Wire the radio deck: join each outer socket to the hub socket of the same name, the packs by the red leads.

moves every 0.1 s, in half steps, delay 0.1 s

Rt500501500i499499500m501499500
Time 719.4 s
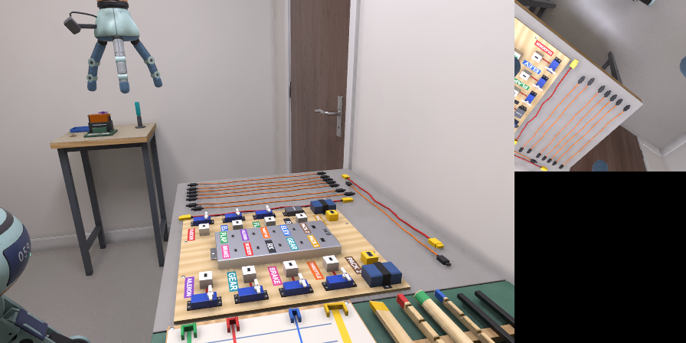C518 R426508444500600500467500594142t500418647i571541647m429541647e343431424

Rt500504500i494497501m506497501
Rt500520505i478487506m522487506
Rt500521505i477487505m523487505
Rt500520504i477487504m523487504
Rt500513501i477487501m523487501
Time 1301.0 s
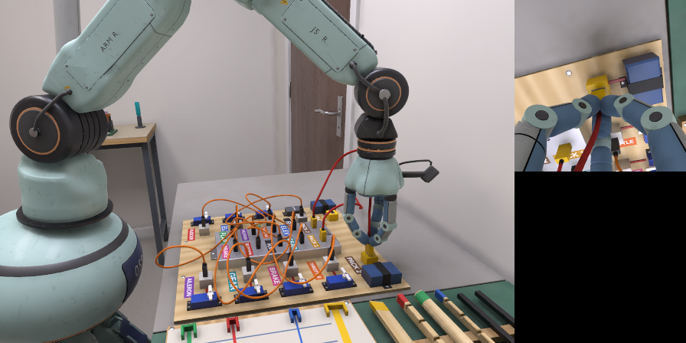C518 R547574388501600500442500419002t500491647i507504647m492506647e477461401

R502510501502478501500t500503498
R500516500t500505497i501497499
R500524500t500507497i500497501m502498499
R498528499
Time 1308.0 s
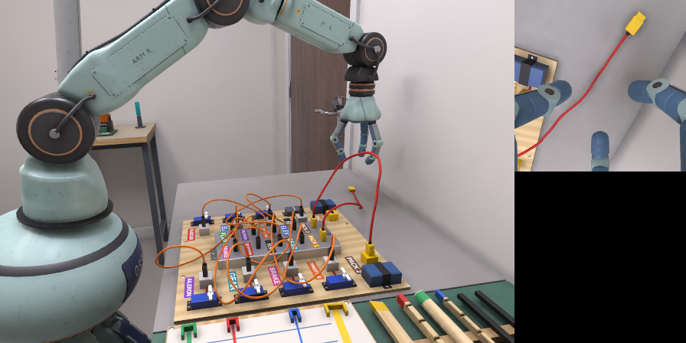C518 R561559462500600502600500506057t500463647i532518647m468518646e483473433

R509570553503456499500
R506560528503476499500
R503534510501490498500
hold
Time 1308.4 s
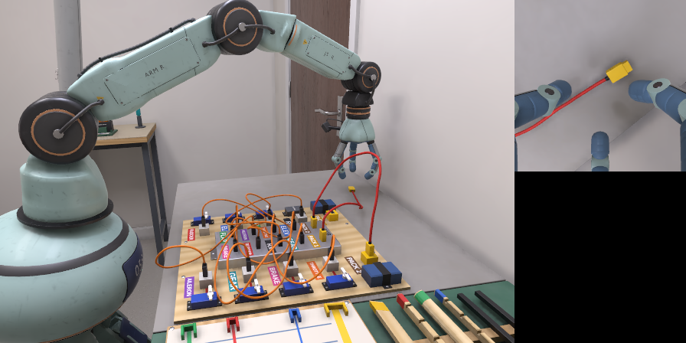C518 R563574474500600502593499538058t500463647i532518647m468518646e487485440

R500502500
hold
Rt500511500i502501500m509495500
Rt500518501m510495503
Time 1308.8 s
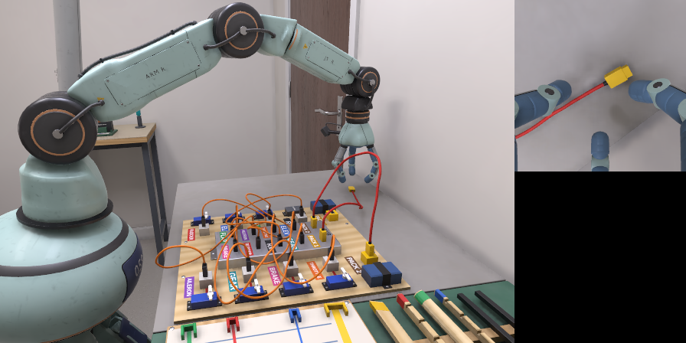C518 R563576474501600502592499539058t500463647i532518647m468518646e488485440

Rt500518500m510494502
Rt500515499i501501500m511493500
Rm512493498
hold
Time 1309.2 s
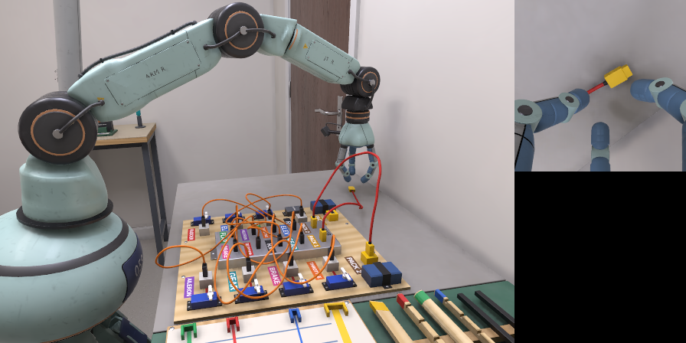C518 R563576474501600502592499539038t500482647i534519647m479512649e488485440

hold
hold
hold
hold
R497518501502496501500
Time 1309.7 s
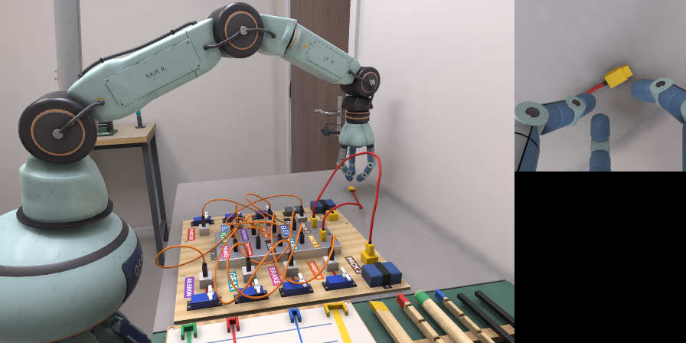C518 R563576474501600502592499539028t500487646i534520647m488507647e488485440

R497536501503494499500
R499538502503496499500
R499530502
R500526500
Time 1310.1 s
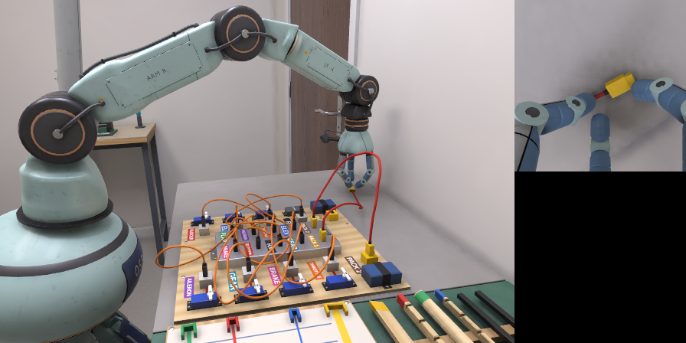C518 R563581475501600504591498541028t500487646i534520647m488507647e488487440

R500522500
R500512500
hold
hold
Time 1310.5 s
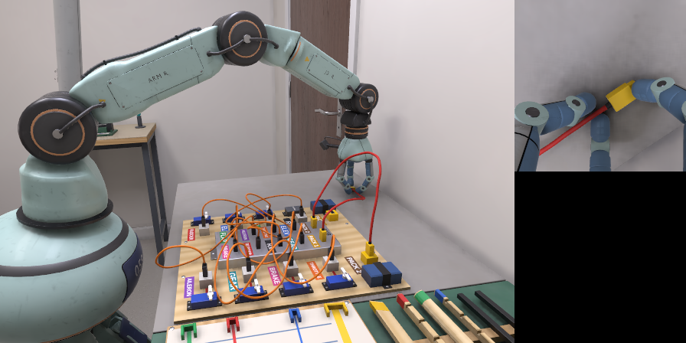C518 R563585475501600504591497542029t500487646i534520646m488507647e489489440

Ri500499501
hold
Rt500504500m504498500
Ri500498501
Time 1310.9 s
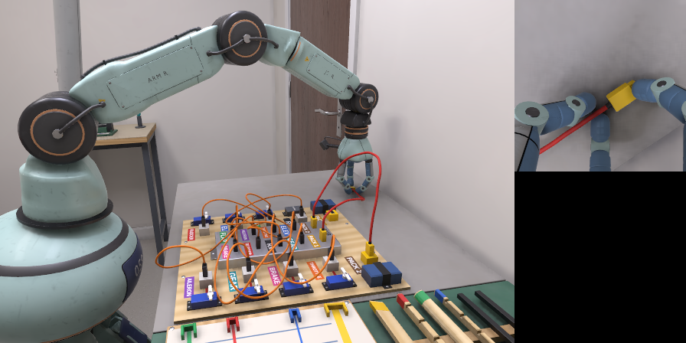C518 R563585475501600505591497541029t500487646i534520647m488507647e489489440

Rt500503500m503498500
hold
Ri499498500
hold
Ri499499499
hold
Ri498499499
hold
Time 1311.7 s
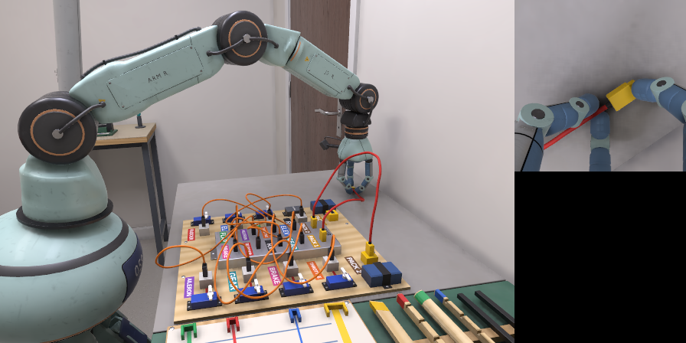C518 R563585475501600505591497541025t500490647i534520646m490505647e489489440

hold
R499494497504500500500
R499484497514504497500i498499501
R498482495531510493500i498498501
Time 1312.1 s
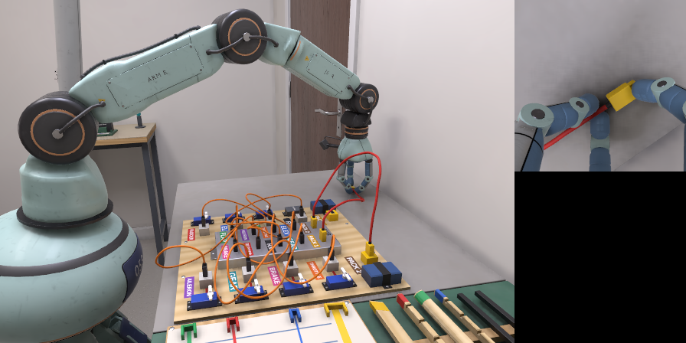C518 R563585475501600507591496541025t500490647i534520646m490505647e489488440

R497486492543512489500i498498502
R498490488541512490500
R499492491533510494500i499499500
R500494494527508496500i501501499
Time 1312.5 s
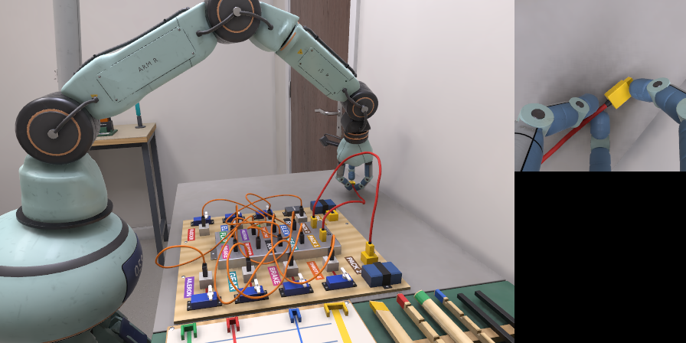C518 R562582474509594534593480530023t500490647i533518648m490505647e487478432

R500496496527508496500
R499496493529508497500
R499496493527508496500
R500496496519504497500
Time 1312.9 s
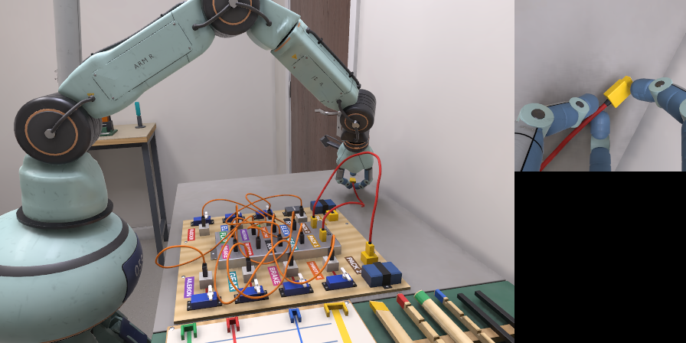C518 R563580473514584552594472519024t500490647i534519647m491505647e487476426

hold
hold
hold
Ri491495500
